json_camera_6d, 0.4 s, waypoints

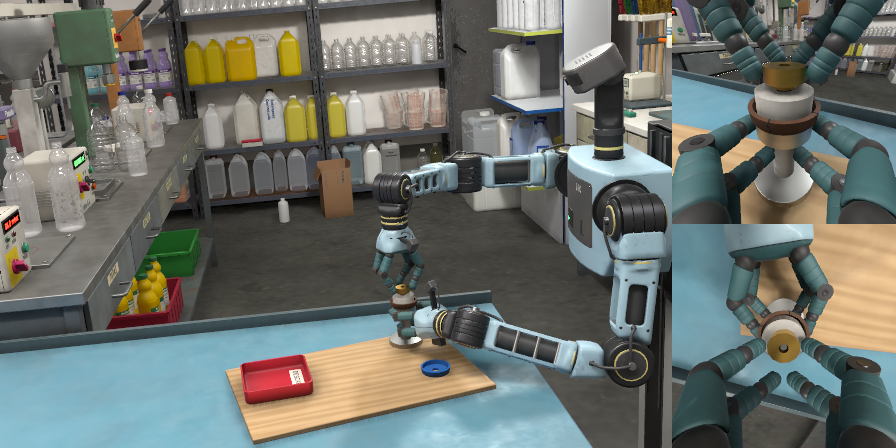R 140 134 1793, 8 96 27, -91 19 -38, 33, tips 18 -25 131, 19 24 131, -19 10 128, -19 -11 128. L 157 207 1791, -50 -1 86, 85 -21 49, 45, tips 19 31 130, 19 -31 131, -19 -16 130, -19 16 130. Base. Camera 771, -8 -96 -27
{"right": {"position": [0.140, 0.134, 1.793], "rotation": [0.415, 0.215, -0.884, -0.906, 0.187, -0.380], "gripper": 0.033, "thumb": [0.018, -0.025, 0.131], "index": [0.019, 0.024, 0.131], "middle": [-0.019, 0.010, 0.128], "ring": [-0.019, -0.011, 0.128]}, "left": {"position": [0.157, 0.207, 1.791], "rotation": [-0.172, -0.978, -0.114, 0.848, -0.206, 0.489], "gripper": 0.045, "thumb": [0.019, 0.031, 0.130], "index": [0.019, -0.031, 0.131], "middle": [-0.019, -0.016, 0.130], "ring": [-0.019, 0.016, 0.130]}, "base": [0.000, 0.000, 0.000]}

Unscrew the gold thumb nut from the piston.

{"right": {"position": [0.158, 0.133, 1.792], "rotation": [-0.567, 0.273, -0.777, -0.819, -0.089, 0.567], "gripper": 0.036, "thumb": [0.018, -0.026, 0.131], "index": [0.019, 0.027, 0.131], "middle": [-0.019, 0.025, 0.131], "ring": [-0.019, -0.025, 0.131]}, "left": {"position": [0.157, 0.207, 1.791], "rotation": [-0.170, -0.978, -0.120, 0.847, -0.207, 0.489], "gripper": 0.031, "thumb": [0.019, 0.002, 0.119], "index": [0.019, 0.013, 0.108], "middle": [-0.019, 0.022, 0.106], "ring": [-0.019, -0.019, 0.110]}, "base": [0.000, 0.000, 0.000]}
